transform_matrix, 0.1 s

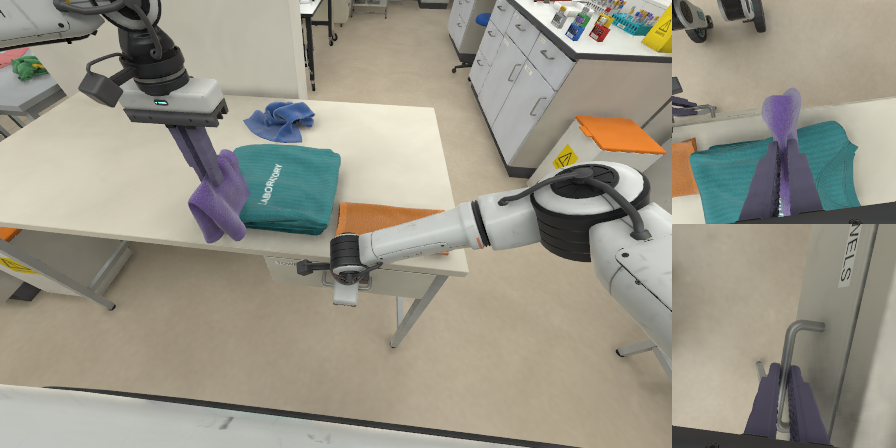R 439 9 734, 23 0 -97, 97 -1 23, 11. L 486 271 1041, 0 0 -100, 1 100 0, 10. Base. Head 6 52. Camera 145 8 1364, 62 6 -78, 10 -100 0
right matrix: 0.013 0.973 0.229 0.439 1.000 -0.013 -0.001 0.009 0.001 0.229 -0.973 0.734; gripper: 0.011
left matrix: -1.000 0.010 0.000 0.486 0.010 1.000 0.000 0.271 0.000 0.000 -1.000 1.041; gripper: 0.010
base: 0.000 0.000 0.000
head: 0.099 0.901

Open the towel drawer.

right matrix: 0.012 0.974 0.225 0.435 1.000 -0.013 -0.001 0.009 0.002 0.225 -0.974 0.734; gripper: 0.000
left matrix: -1.000 0.007 0.001 0.486 0.007 1.000 0.000 0.271 -0.001 0.000 -1.000 1.042; gripper: 0.006
